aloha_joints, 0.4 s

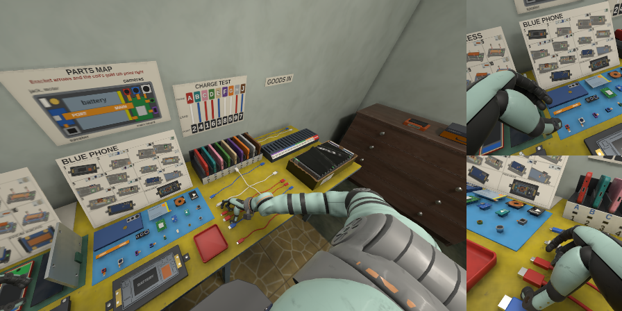R joints 11 62 -48 105 31 -15 74, 392 -228 814, 5 57 -82, 100 2 8, 42, tips 13 2 99, 12 77 99, 5 36 62. L joints -6 58 8 129 89 -69 61, 377 282 1016, 2 -57 -82, -100 -3 0, 23, tips 13 -21 105, 18 -57 106, 4 -57 105. Torso joints 319. Base. Head -33 38. Camera 93 -47 1457, 63 -43 -65, -54 -84 3
[-0.109, 1.021, 0.142, 2.257, 1.548, -1.199, 1.058, 0.29, 0.013, -0.021, 0.105, 0.018, -0.057, 0.106, 0.004, -0.057, 0.105, 0.200, 1.083, -0.844, 1.838, 0.550, -0.269, 1.291, 0.52, 0.013, 0.002, 0.099, 0.012, 0.077, 0.099, 0.005, 0.036, 0.062, 0.319, 0.000, 0.000, 0.000, -0.576, 0.663]

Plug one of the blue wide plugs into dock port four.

[-0.109, 1.021, 0.142, 2.257, 1.548, -1.199, 1.058, 0.29, 0.013, -0.021, 0.105, 0.018, -0.057, 0.106, 0.004, -0.058, 0.105, 0.158, 1.084, -0.817, 1.860, 0.529, -0.274, 1.292, 0.51, 0.013, 0.002, 0.099, 0.012, 0.077, 0.099, 0.005, 0.037, 0.062, 0.319, 0.000, 0.000, 0.000, -0.574, 0.664]
